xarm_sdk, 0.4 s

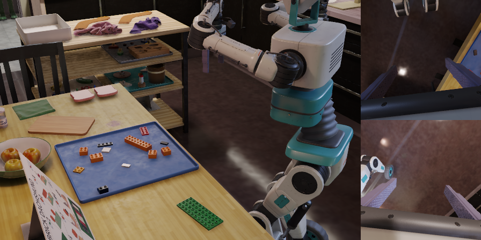R 170 -603 977, 0 0 -100, 0 -100 0, 128. L 441 -5 1027, 0 0 -100, 0 100 0, 128. Base. Camera -391 1573 1682, 48 -75 -46, -85 -53 -2
right.set_servo_cartesian([170.0, -602.9, 977.4, -180.0, 0.0, 0.0])
right.set_gripper_position(850)
left.set_servo_cartesian([441.0, -4.8, 1027.5, -180.0, 0.1, -179.9])
left.set_gripper_position(850)
base.move(0.0, 0.0, 0.0)

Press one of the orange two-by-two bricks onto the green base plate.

right.set_servo_cartesian([170.1, -602.9, 977.4, -180.0, 0.0, 0.0])
left.set_servo_cartesian([440.6, -4.9, 1027.7, -180.0, 0.0, -179.9])
base.move(112.4, -0.1, -0.1)
